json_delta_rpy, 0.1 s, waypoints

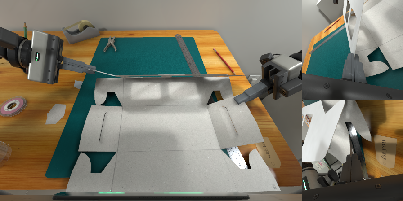R 318 -244 806, -27 78 -57, 1 -59 -81, 0. L 384 163 856, 11 -89 -43, -70 24 -67, 0. Base. Head 0 54. Camera 113 0 1091, 58 0 -81, 0 -100 0

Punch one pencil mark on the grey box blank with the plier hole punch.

{"right": {"position": {"x": 0.0, "y": 4.0, "z": -0.3}, "rotation": {"roll": -0.2, "pitch": 0.2, "yaw": 0.0}}, "left": {"position": {"x": 14.4, "y": 6.8, "z": -3.3}, "rotation": {"roll": -3.9, "pitch": 32.1, "yaw": 15.2}}, "base": {"forward": -0.3, "left": 0.0, "turn_left": 0.0}, "head": {"pan": 0.2, "tilt": -0.1}}
